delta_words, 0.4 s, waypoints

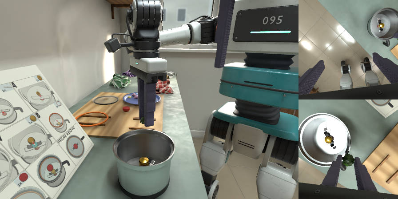R -6 202 413, 1 100 1, -40 -1 92, 33. L 185 33 265, 0 100 0, -75 0 66, 128. Base. Camera 334, 0 33 94, 100 -1 0

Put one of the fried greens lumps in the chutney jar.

R right 14 down 29 near 69 tipnear 1 cw 2 tipleft 1 close 2 L right 0 tipaway 0 B500500500
